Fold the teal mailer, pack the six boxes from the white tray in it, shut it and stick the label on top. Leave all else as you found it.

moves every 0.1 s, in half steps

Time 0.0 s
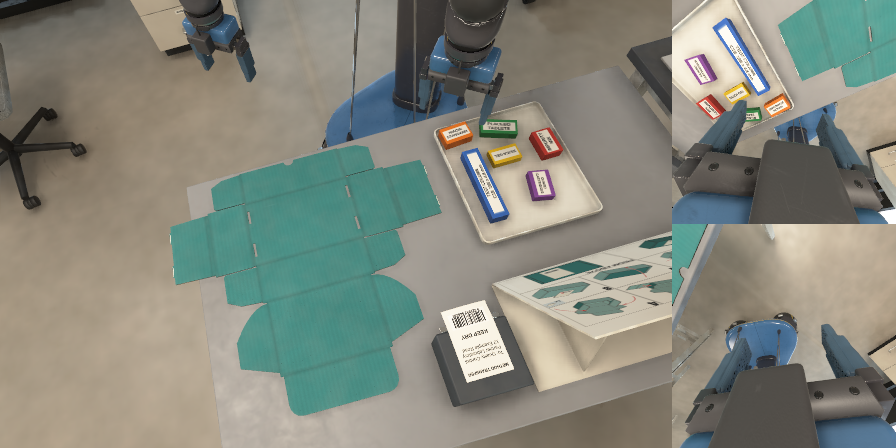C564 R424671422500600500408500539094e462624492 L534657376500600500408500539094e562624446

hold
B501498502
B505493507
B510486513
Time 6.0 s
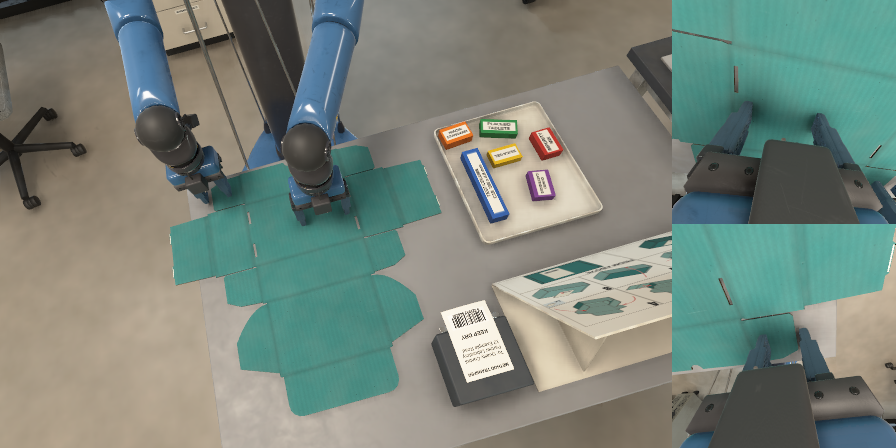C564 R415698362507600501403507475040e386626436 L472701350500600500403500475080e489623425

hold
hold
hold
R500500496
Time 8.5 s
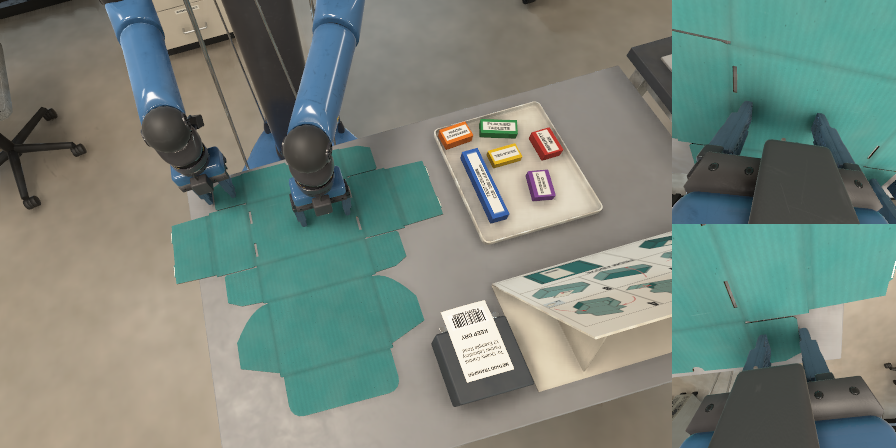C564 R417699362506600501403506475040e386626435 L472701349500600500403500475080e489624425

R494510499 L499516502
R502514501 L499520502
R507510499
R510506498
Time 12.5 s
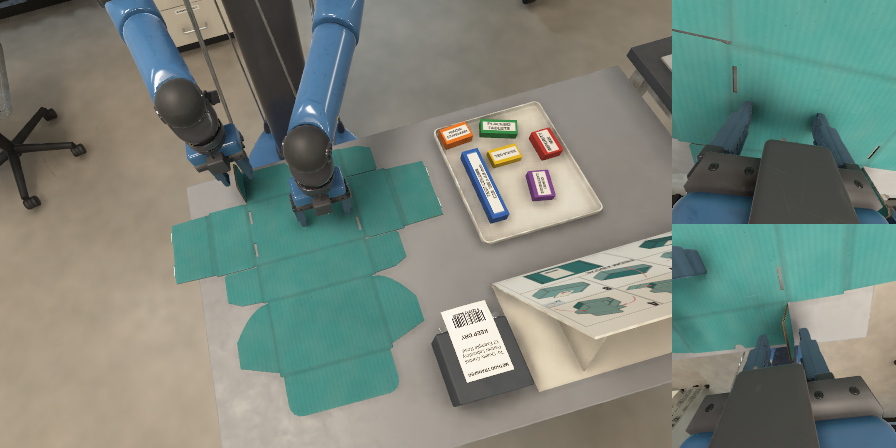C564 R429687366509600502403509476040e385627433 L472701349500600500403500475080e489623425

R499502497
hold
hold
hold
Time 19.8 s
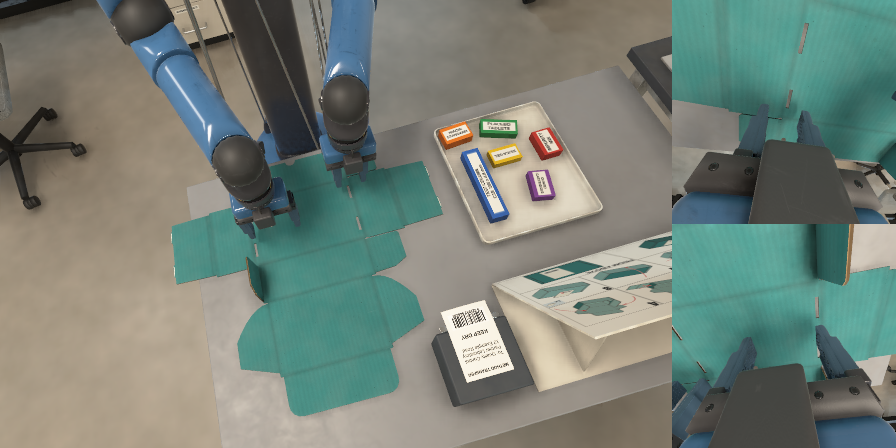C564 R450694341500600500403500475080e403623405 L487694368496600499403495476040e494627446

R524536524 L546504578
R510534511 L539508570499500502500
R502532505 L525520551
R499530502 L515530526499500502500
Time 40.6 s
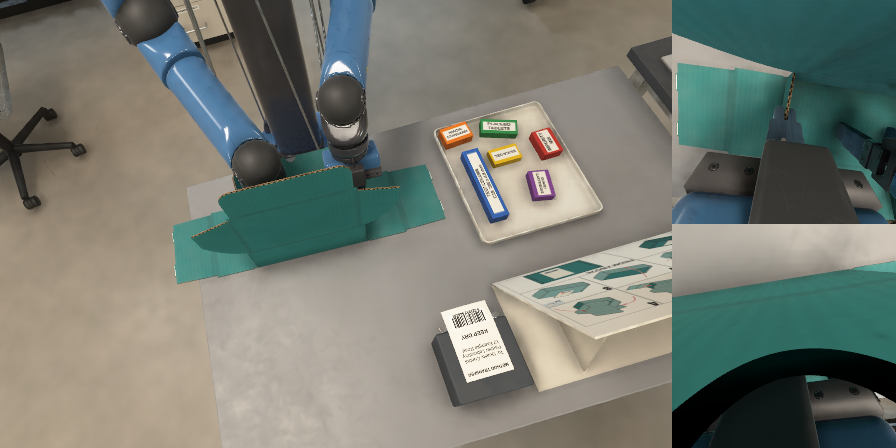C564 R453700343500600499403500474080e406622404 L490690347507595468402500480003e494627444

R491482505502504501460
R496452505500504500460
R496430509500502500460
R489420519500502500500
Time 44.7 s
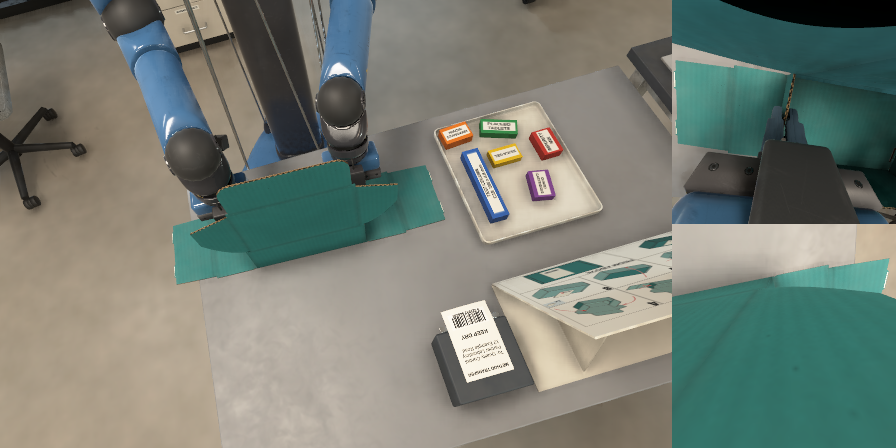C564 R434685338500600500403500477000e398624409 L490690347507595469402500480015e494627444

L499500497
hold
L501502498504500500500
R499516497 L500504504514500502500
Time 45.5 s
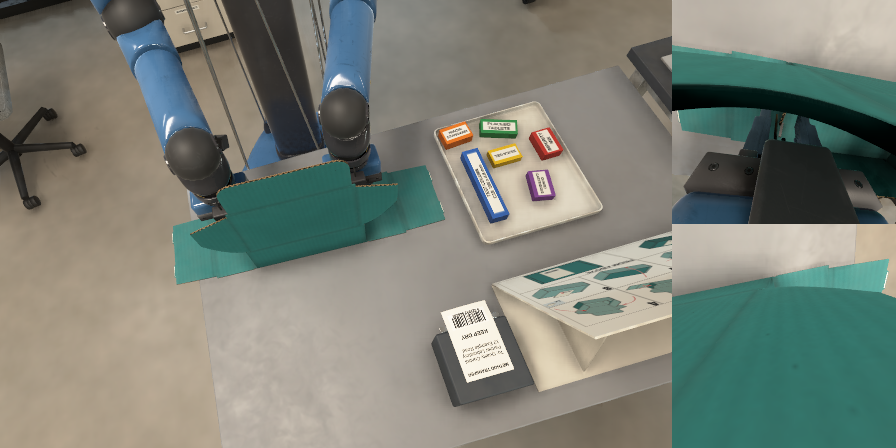C564 R434685338500600500403500477000e398624409 L489691350502599488402500479033e493626436

L499500506526498505500
L499498502
L499500497504500500500
hold
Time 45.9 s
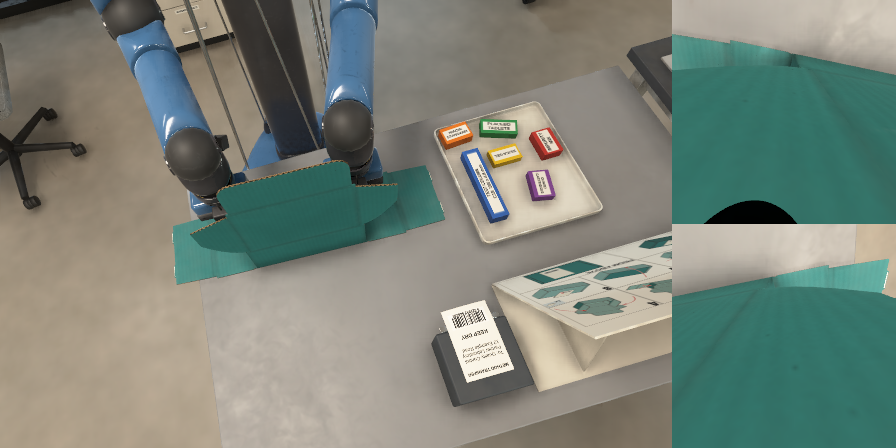C564 R434685338500600500403500477000e398624409 L489690351500600500402500478033e493625430

hold
L501502498500500500467
hold
hold
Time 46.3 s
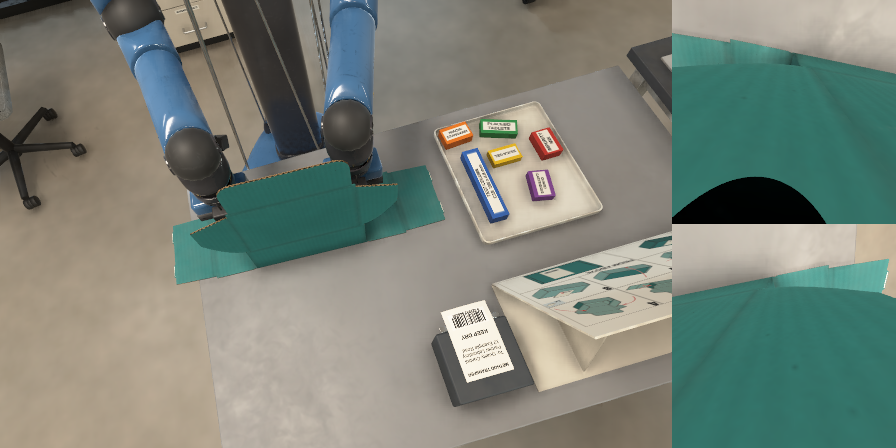C564 R434685338500600500403500477000e398624409 L489690351500600500402500478019e493625430

hold
L500502496
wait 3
L502506496
L502508496
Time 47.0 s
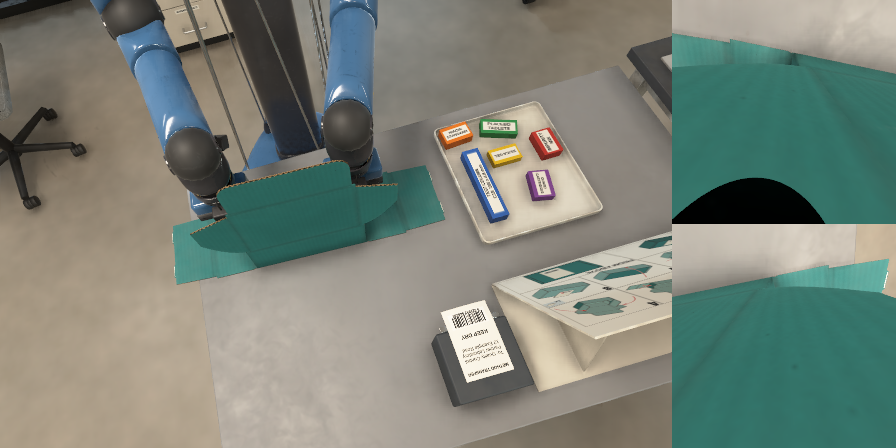C564 R434685338500600500403500477000e398624409 L489690351500600500402500478002e493625430

hold
hold
R501514498 L502506496
R501510498 L502502496502500501519
hold
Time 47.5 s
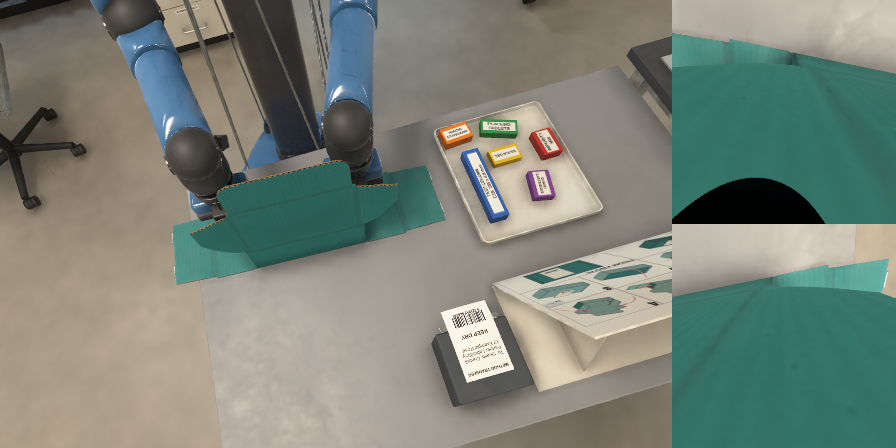C564 R434685338500600500403500477000e398625409 L489690351500600500402500478002e493625430

hold
hold
hold
hold
hold
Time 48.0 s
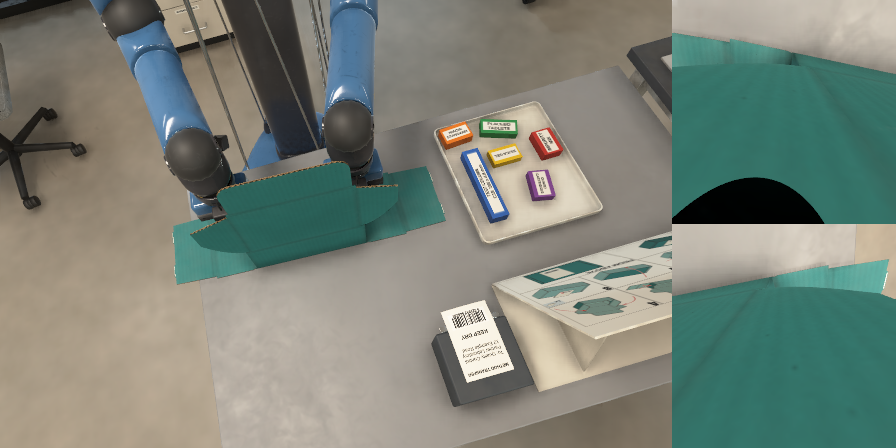C564 R434685338500600500403500477000e398625409 L489690351500600500402500478010e493625430

hold
hold
hold
R499510497498500499500
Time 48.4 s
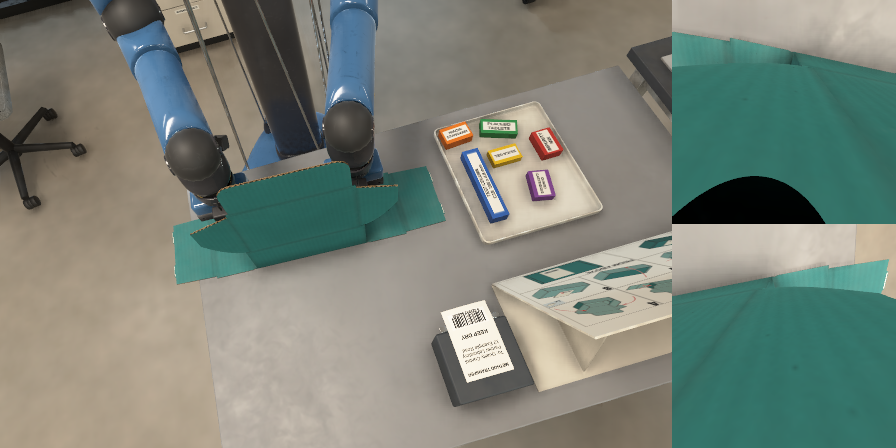C564 R434685338500600500403500477000e398624409 L489690351500600500402500478021e493625430

R499508497492500499500
R500506496484500497500
R500504496480500495500
R499504497482500496500
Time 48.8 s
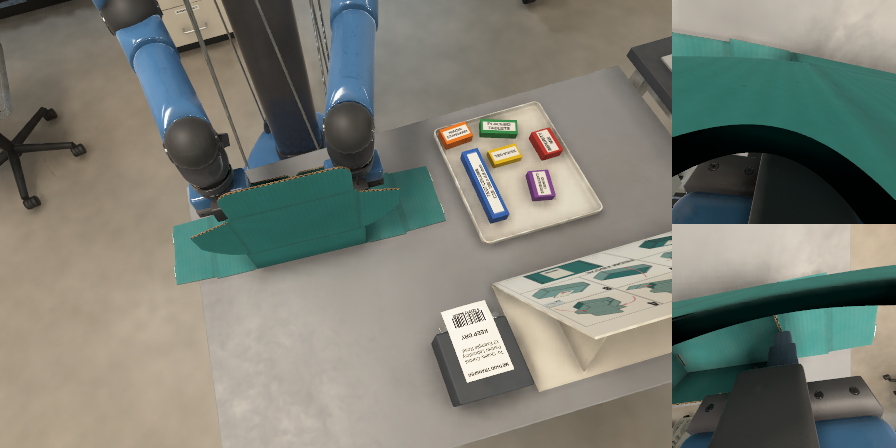C564 R434684337503599488403500478000e395626414 L489691351500600500402500478021e493625430

R500504500488500497500
R500504500
hold
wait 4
L499500502
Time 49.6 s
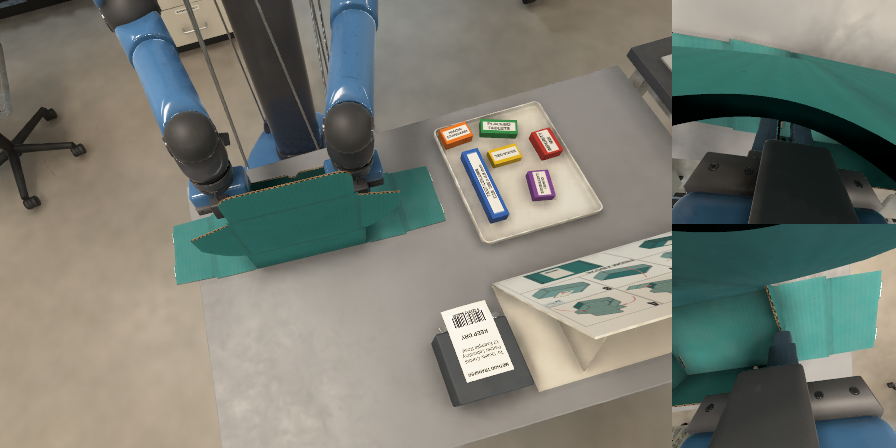C564 R434684337504599484403500477000e394626417 L489690351500600500402500478021e493625430

hold
L500500500
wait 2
L501500498
L502500496500500500479
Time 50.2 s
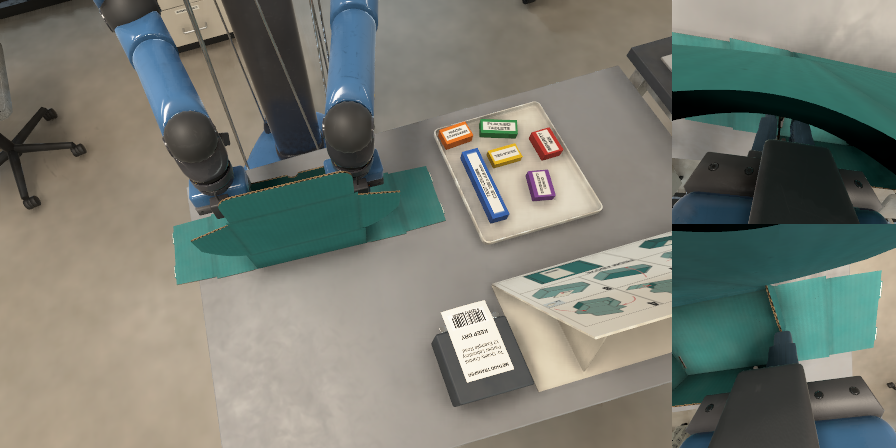C564 R434684337504599484403500477000e394626417 L489690351500600500402500478021e493625430

R499506502
hold
hold
hold
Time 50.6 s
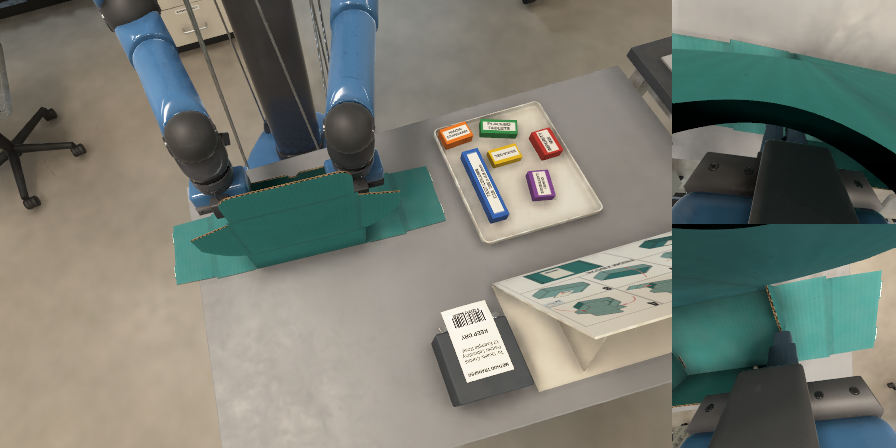C564 R434684337504599484403500477000e394626417 L490690351500600500402500478003e493625430

hold
R499504502
R499492502 L500502500
R494478499 L500506500
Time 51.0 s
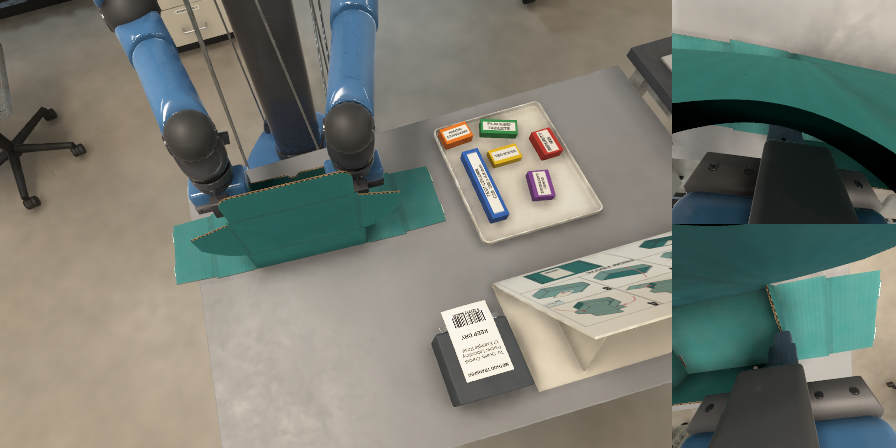C564 R434683338504599485403500477000e394626417 L489690351500600500402500478002e493625430

R468472492
R442476487502500496500
R429488483507500484500
R425496482514498473500
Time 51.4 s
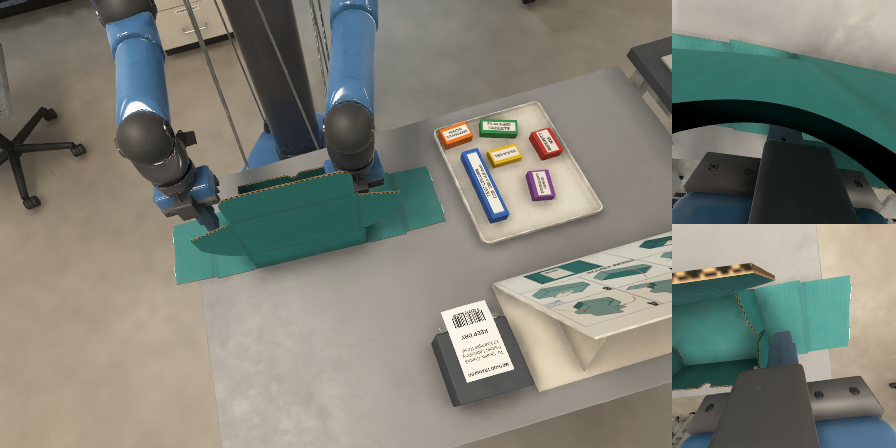C564 R421679335512599489403509477000e392626418 L489690351500600500402500478002e493625430

R426506484516496470500
R429514483515498467500
R429516483515498467500
R428516485516498470500
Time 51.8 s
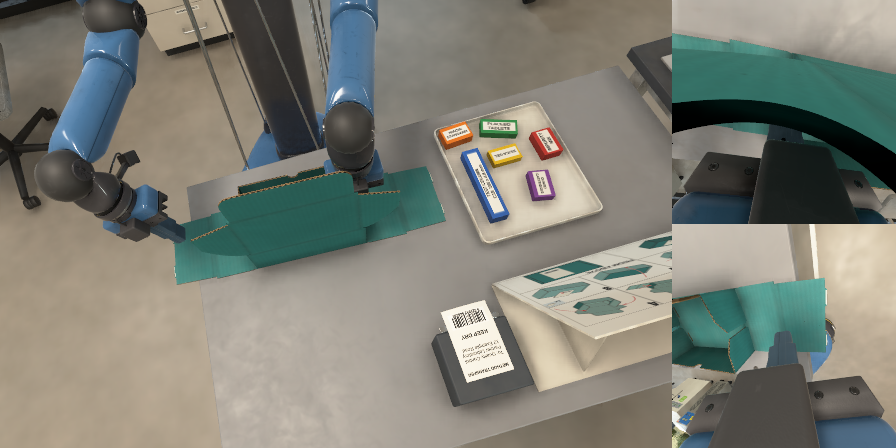C564 R405682331537593501409536478000e388626412 L489690351500600500402500478002e493625430

R426516484516498470500
R429520483516498470500
R440534486515498472500 L503506499498500504500
R455550488511498474500 L504506500498500510500
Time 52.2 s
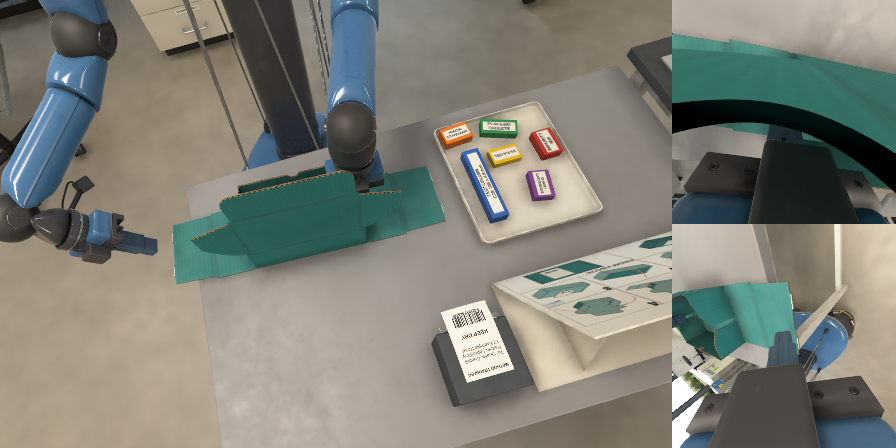C564 R391688328557581512421558482000e380621398 L490690351498600500402498478002e493625430

R474562495507498485500 L506506501497500512500
R494564499 L506506501497500512500
R517542506
R536514507 L502506501498500504500
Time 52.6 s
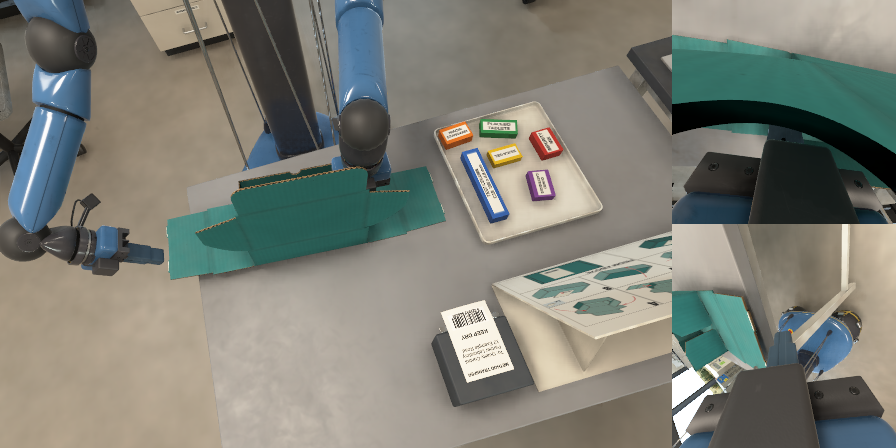C564 R391699328560579514423562482000e376617388 L490690351491600498403491479002e494625431

R544502509 L502506501
R544500509
R528500506 L500506500500500496500
L498506499502500490500
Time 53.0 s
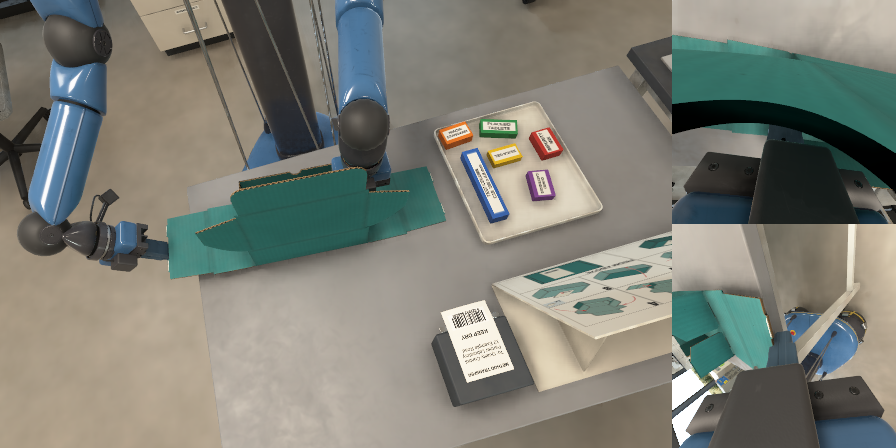C564 R398699330560579513423561482000e380620393 L490690351493600499403493479002e494625431

L496506498501500487500
L496506500503500488500
R503494499
R504484500500500500510 L500506500
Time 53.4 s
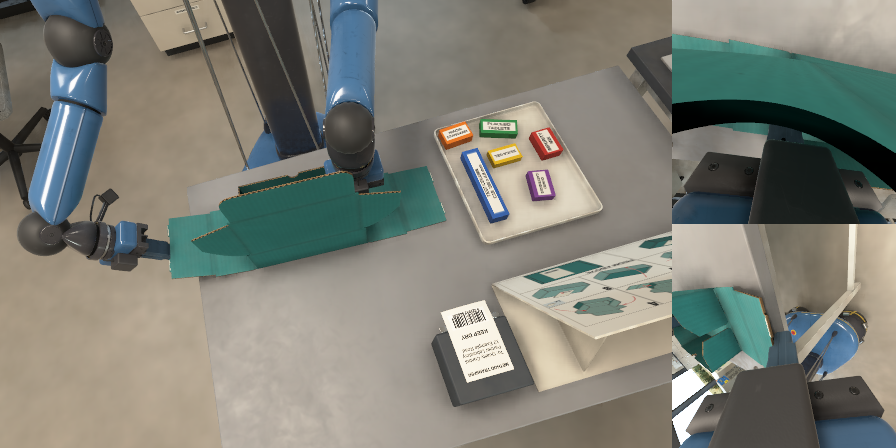C564 R398698330560579513423561482000e380620393 L489690350500600500402500479002e493625430

R508468501 L500506500500500500500
R512454503
R514446502
R518446504501500498538
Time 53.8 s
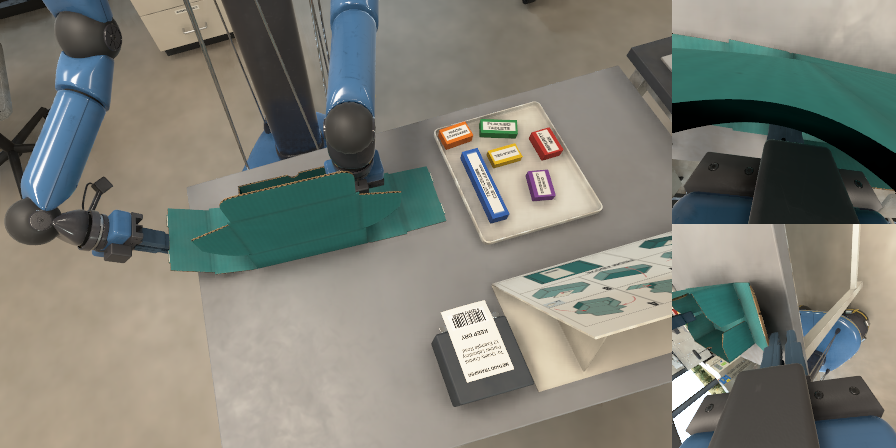C564 R401688330560579513423561482016e382622398 L489690350500600500402500478002e493625430

R531440505
R544434509501500498540
R560442512500500500528
R574456516500500500528
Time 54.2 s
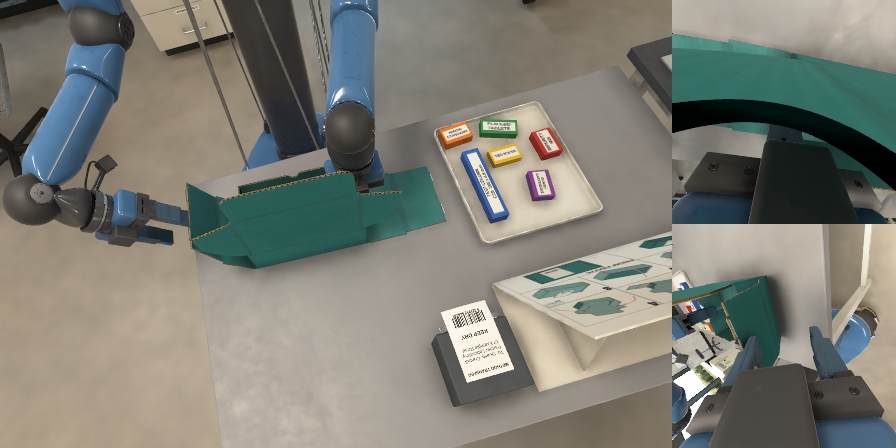C564 R412675333560579513423561482072e385624404 L489690350500600500402500479002e493625430

R588474518
R598490520
R590506519
R574520516
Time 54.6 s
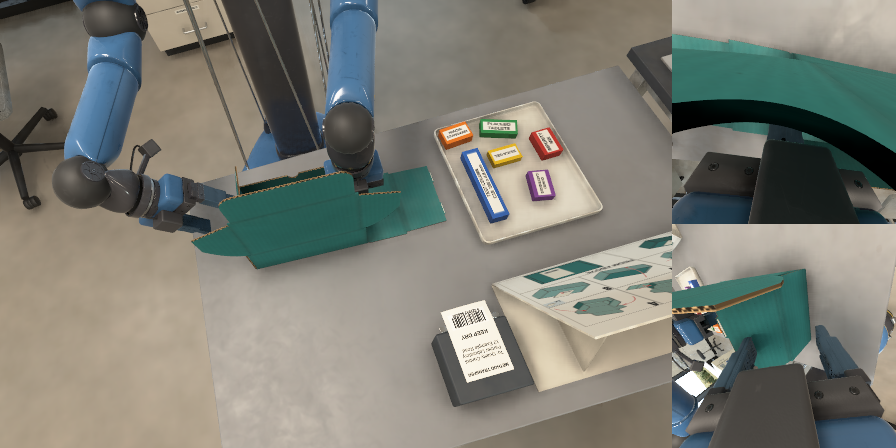C564 R431673337560579513423561483080e390625409 L489690350500600500402500479002e493625430

R556528512501500503500
R540530509499500506497
R522520505
hold
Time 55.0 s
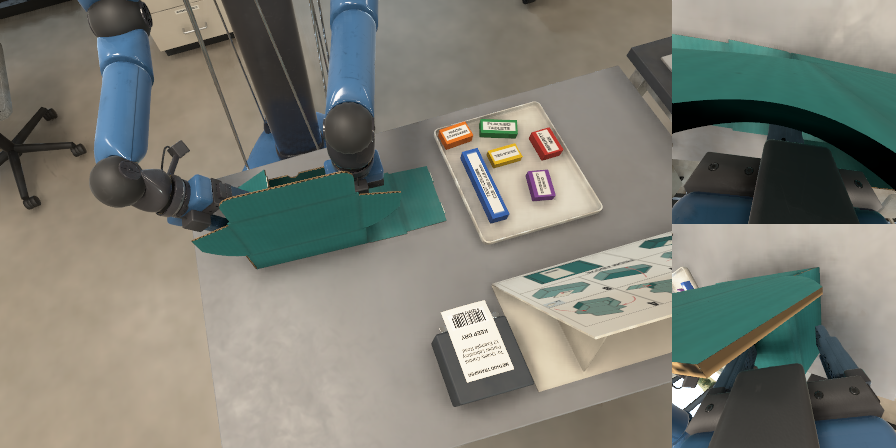C564 R438678339557581513421559483079e391625410 L489690350500600500402500479002e493625430

hold
R501502498
hold
hold
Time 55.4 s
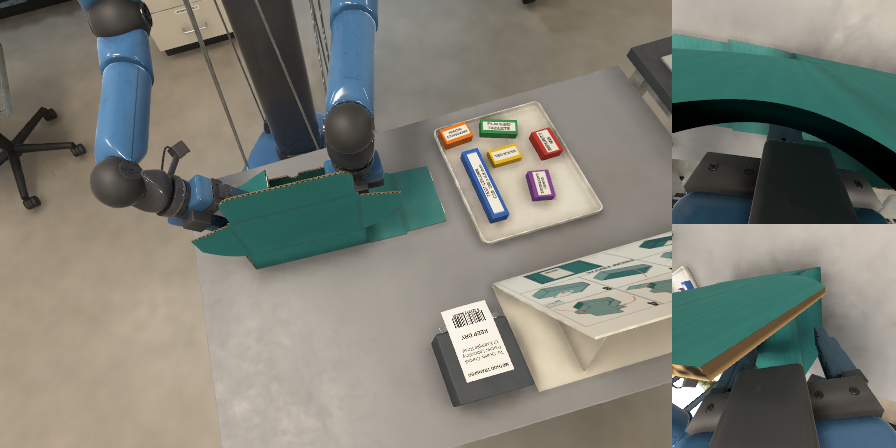C564 R439678339558581513421559482077e391625410 L489690350500600500402500479002e493625430

R509516500498500504494
R517528501499500508489
R514526502497500516500
R506518501495500522500
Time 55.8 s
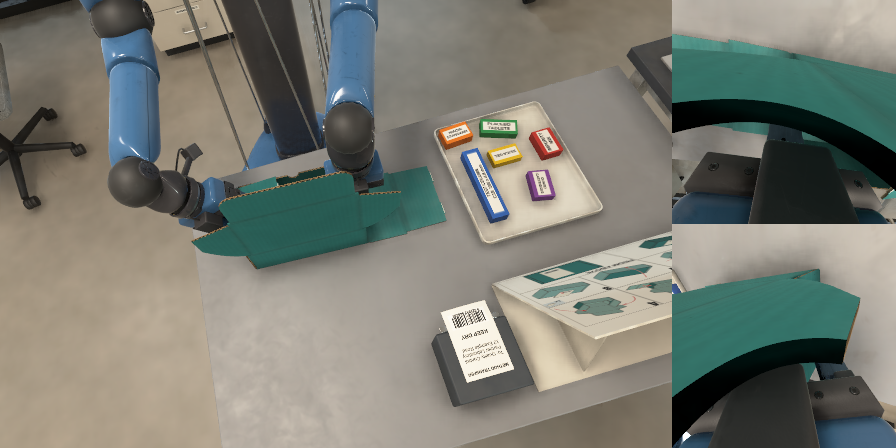C564 R441683339551585511417552481065e392625410 L489690350500600500402500479002e493625430

R502516501494500524500
R500518500496500524492
R500524500495500526500
R498528499495500526493
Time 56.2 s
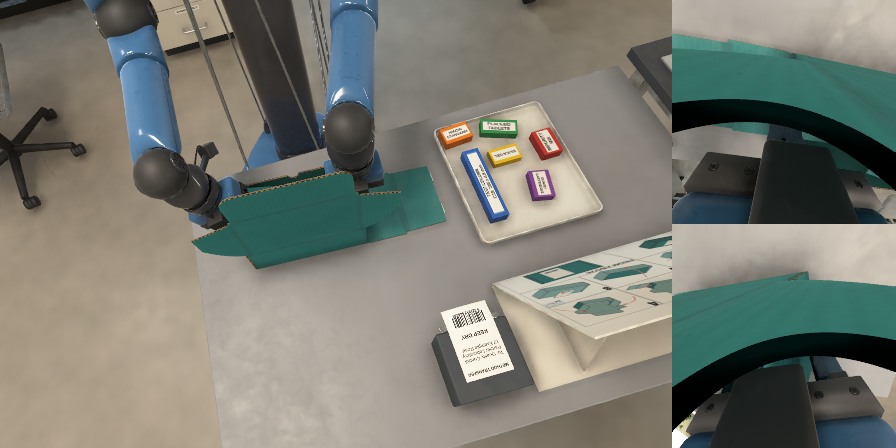C564 R441687339534594507408534479052e394625410 L489690350500600500402500479002e493625430

R496526498496500523500
R498522499495500520500
R499518497495500520500
R499518497495500520496
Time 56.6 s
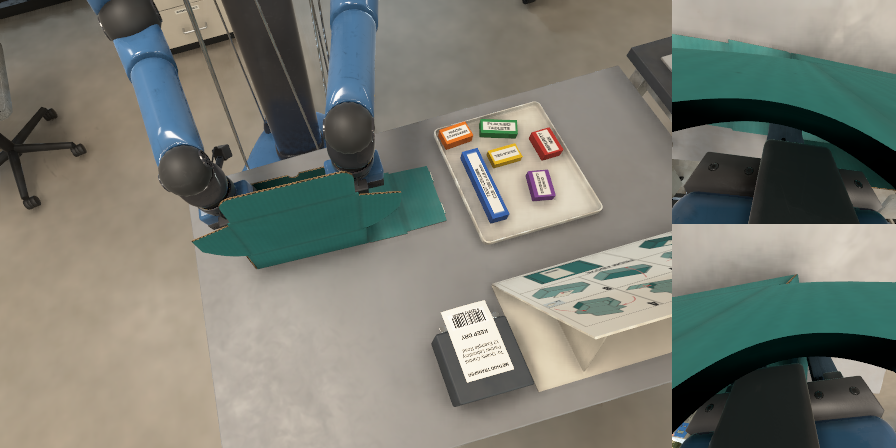C564 R440691339519598504404520479047e396625409 L489690350500600500402500479002e493625430

R497518497491500516500
R497516497484502511500
R500516496481502509500
R500514496481502509497
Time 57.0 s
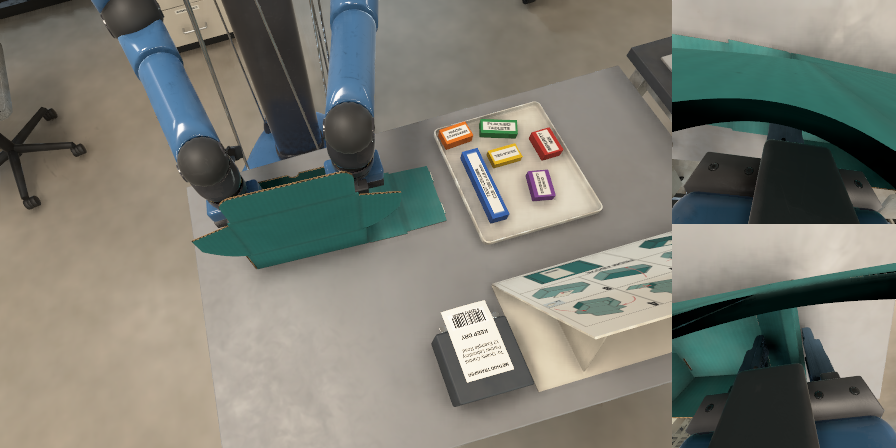C564 R440695338511599492403509478044e397625412 L489690350500600500402500479002e493625430

R500512496481500507500
R499510493480500504500
R499508493480502504500
R499508493480502504481
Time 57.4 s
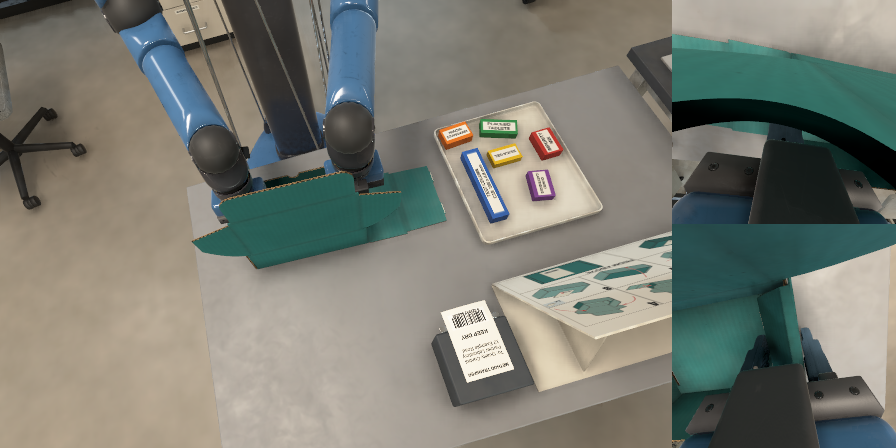C564 R440696337507597478402502478038e395626417 L490690350500600500402500478002e493625430

R495504491473500501500
R495502491468500494490 L497506501500500500500
R491502487465500495490
R488500488467500496490
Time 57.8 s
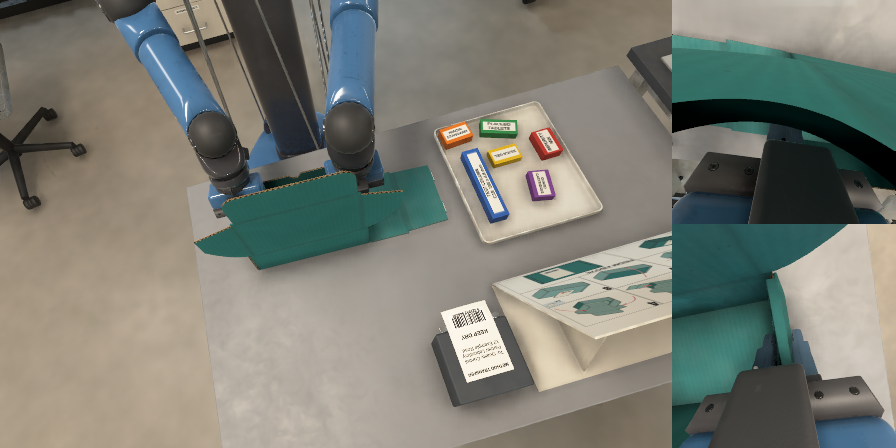C564 R438696335511590457403501477021e390627425 L490690350500600500402500478002e493625430

R489502491478502499490
R492504494491502500491
R494504495497500503492
hold
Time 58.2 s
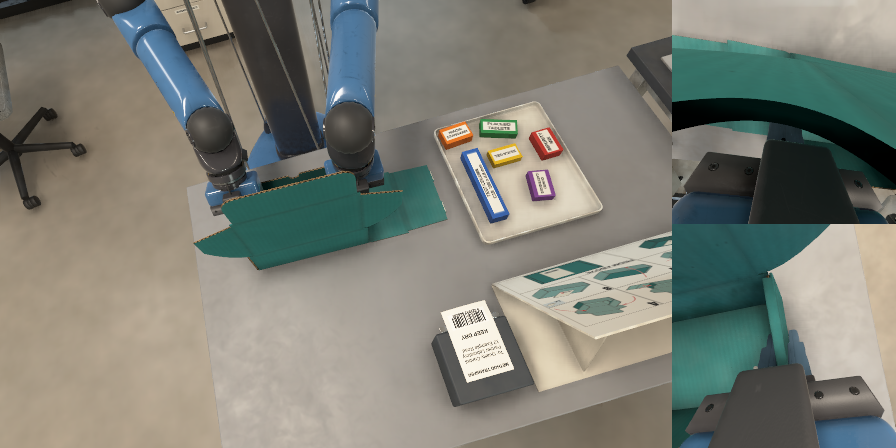C564 R437695335512587451403501477014e388627428 L490690350500600500402500478002e493625430

R497506497499502502500
R497506497499502502494
R497508497
R497512497500502500504
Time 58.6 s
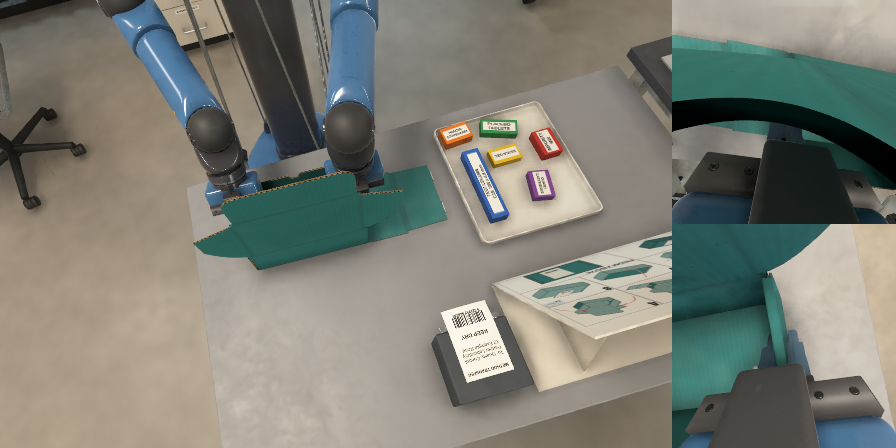C564 R437695335511586451403500478013e388627428 L490690350500600500402500478002e493625430

R497520497
R497530497
R497538497
R496542498
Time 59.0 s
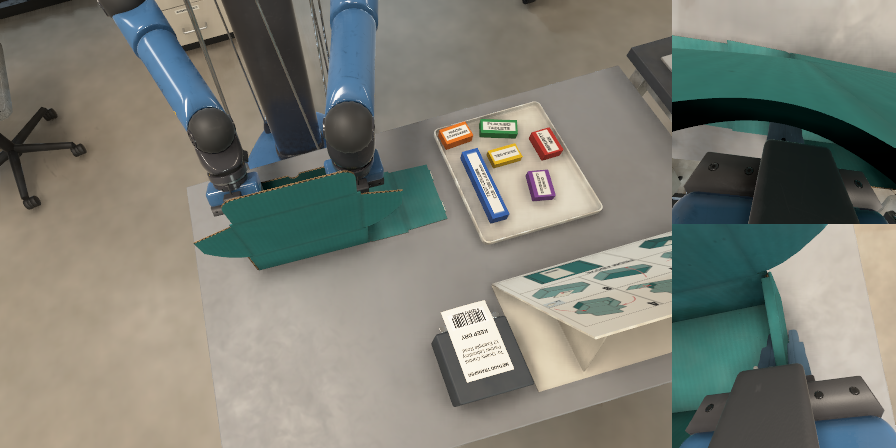C564 R437696335512586450403500477014e388627428 L490690351500600500402500478002e493625429

R496542498
hold
hold
R496524498502502501490
R496510498 L499506497500502500526
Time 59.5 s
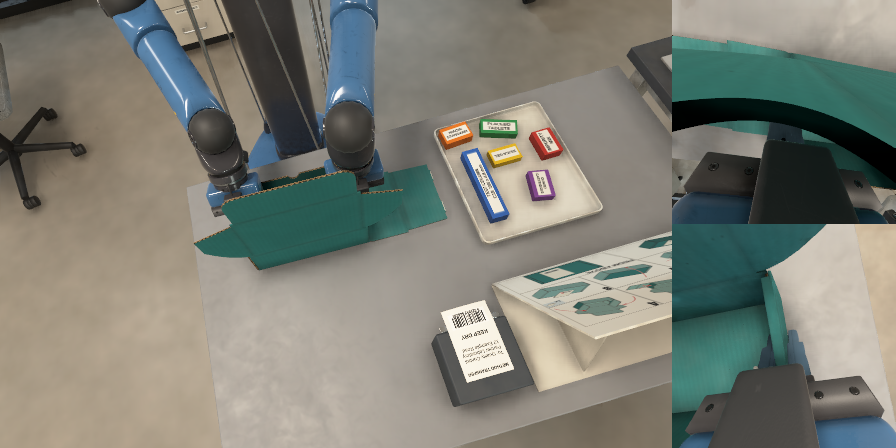C564 R437696335512586451403500477013e388627428 L490690351500600500402500478002e493625430

R496508498
hold
L500506500
hold
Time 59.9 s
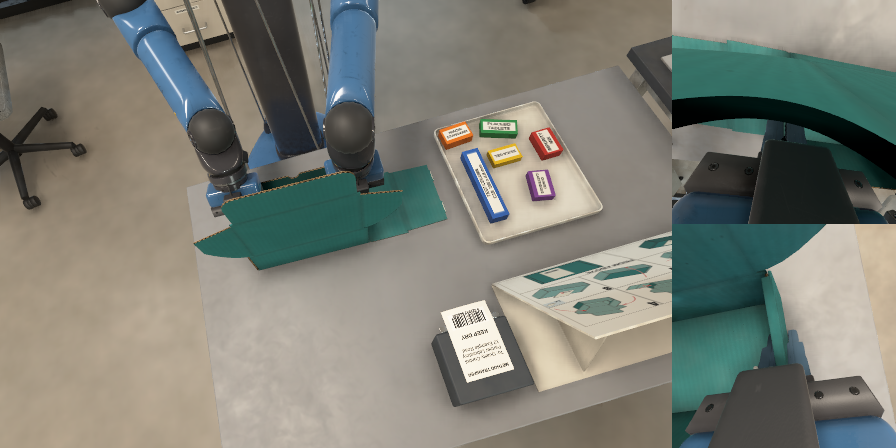C564 R437696335512586451403500477013e388627428 L490691351500600500402500478015e493625430

hold
hold
hold
L500494500
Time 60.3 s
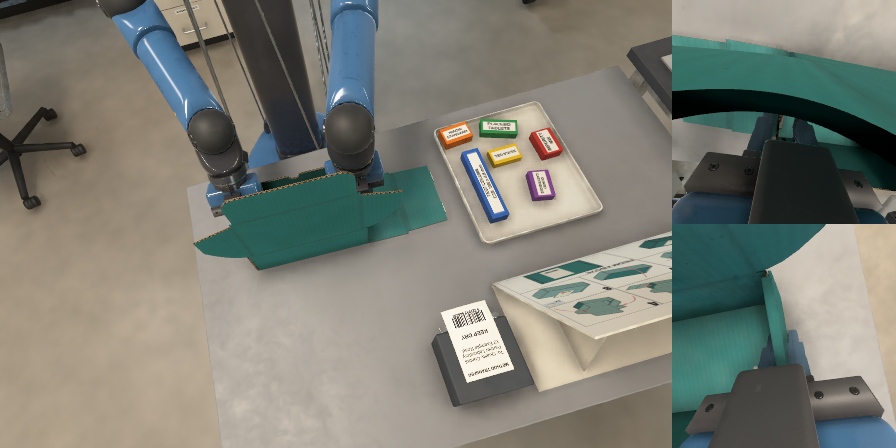C564 R437696335511586451403500478013e388627428 L490691351500600500402500479028e493625430

R498506499 L504468500
R496504498 L513442501500500504472
R492502499 L534446507497500516500
R488502497 L560464514494498528500
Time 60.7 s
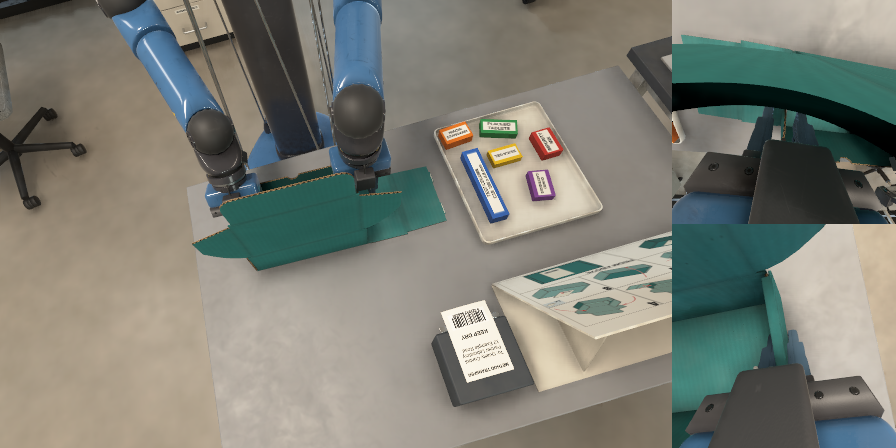C564 R436696334511586451402500478013e388627429 L493681351495600499402494479028e494625432

R486502498 L575484518493498534500
R484502497 L581500521493498534500
R482502496 L581512521492498533500
R484504497 L580518518492500533500
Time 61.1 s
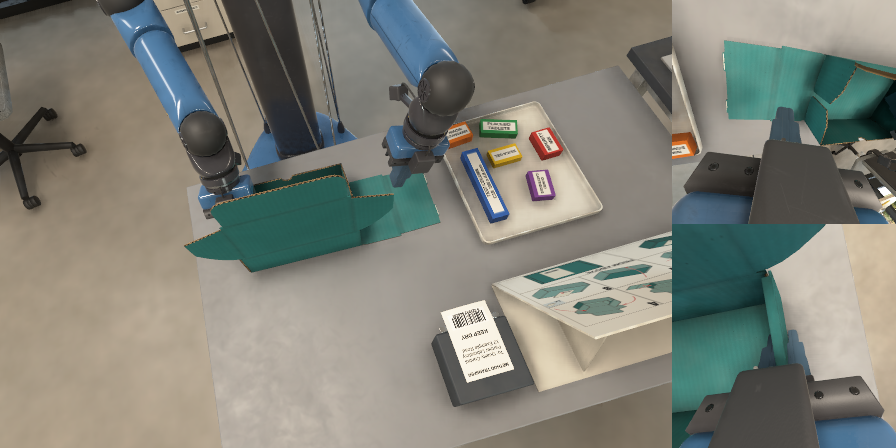C564 R433696333511586451402500478013e387627429 L510680356469595492408468479000e500626435

L580520518493500534500
R496506498 L578522517493498534500
R498508499503500497500 L566538514493498530500
R498508499504500491500 L552556510494500524500
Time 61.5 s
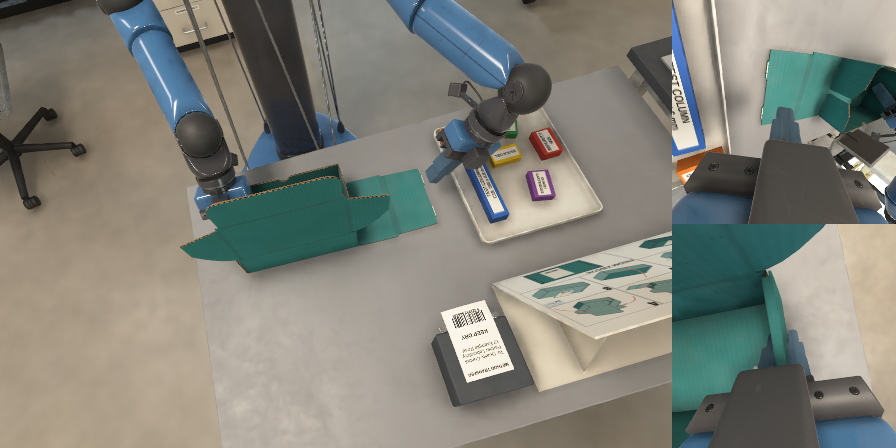C564 R432696333512586451402501478013e387627430 L527686360445583487420444481000e510623429

R498506499505500489500 L528566506498500514500
R498506499505502489500 L506564501
R498506499503502493500 L485540495
L468512492
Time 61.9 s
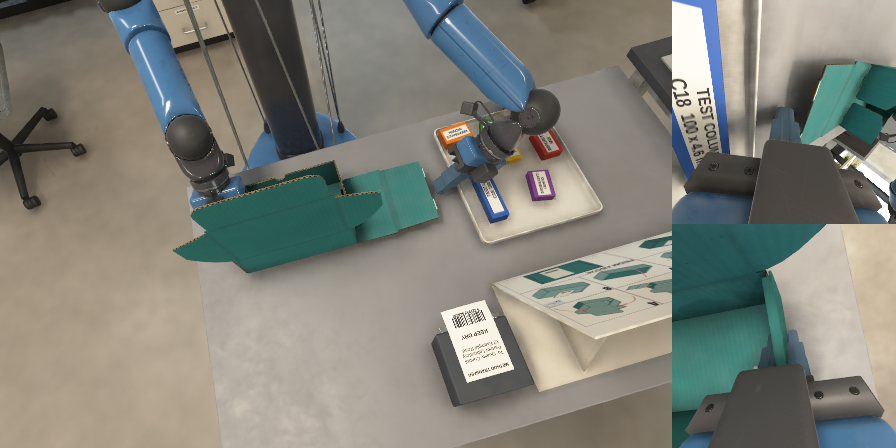C564 R432696333519586452403509478013e387627431 L529699360440578486424438482000e516620423

R498506499503500499500 L462502492
L465500491
R500508500502500505500 L478500495
R502508501500500511500 L493500497
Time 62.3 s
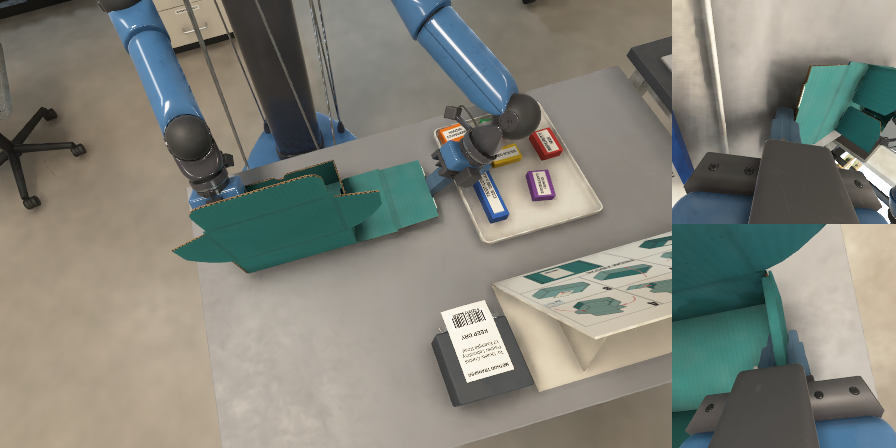C564 R432696333518586452403508478013e387627431 L522699359440579486423439481000e512622425

R502508501499500513500
R502508501500500511500 L498500499
L498492499
R500508500501500503500 L496484498500500500510
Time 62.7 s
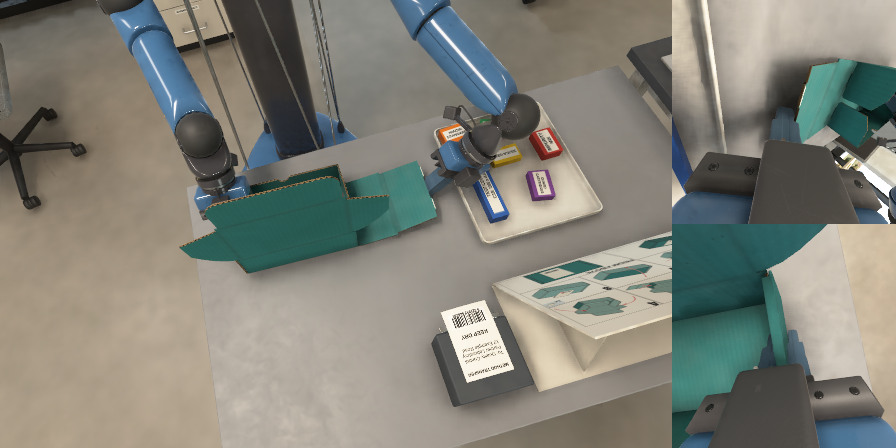C564 R432696333512586451402501478013e387627430 L522698359440579486423439481000e512622426

L492468499
L486452496
L485446495
L481446494499500502533
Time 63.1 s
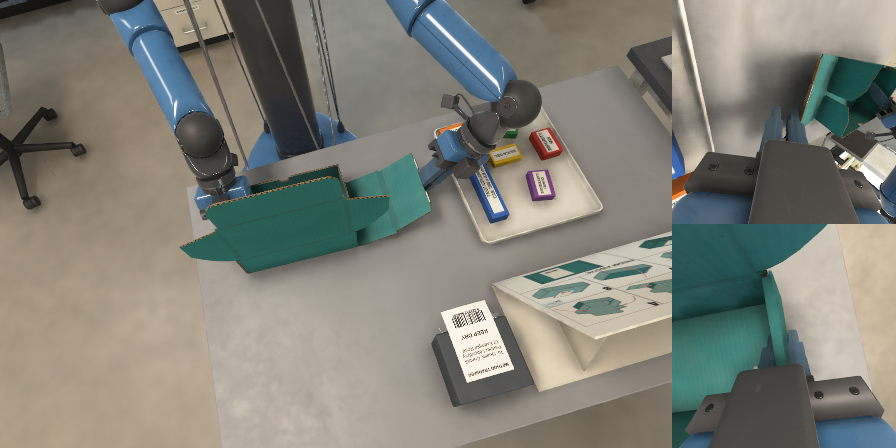C564 R432696333511586451402500478013e387627430 L520689358441579486423439481010e509623429

L469440491
L456434487500500500540
L439442484500500500528
L425458482499500502529
